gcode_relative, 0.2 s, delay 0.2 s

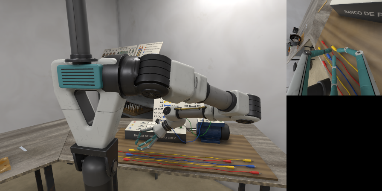R 432 -22 954, -4 78 -63, 3 -63 -78, 21, tips 0 -17 199, 15 8 199, -15 8 199. Base. Camera -462 -307 1461, 94 26 -21, 26 -97 -3

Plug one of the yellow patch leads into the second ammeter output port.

G91 G1 X-0.2 Y0.9 Z-8.1 A-0.2 B0.0 C0.2 S4.5
M100 (thumb) 0.0 0.6 0.9
